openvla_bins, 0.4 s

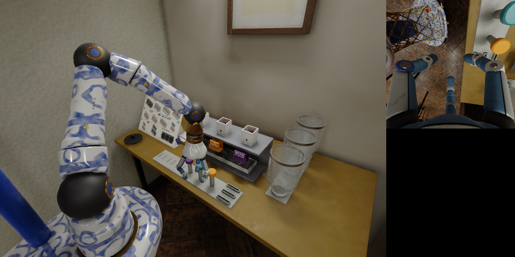R 7 179 739, 1 92 39, 96 -11 24, 59, tips 0 -37 147, 32 19 146, -32 19 147. Base. Camera 716, -8 -85 -52

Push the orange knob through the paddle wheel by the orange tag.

134 126 135 126 137 134 104 128 128 128 128 128 128 128 128 128 128 128 128
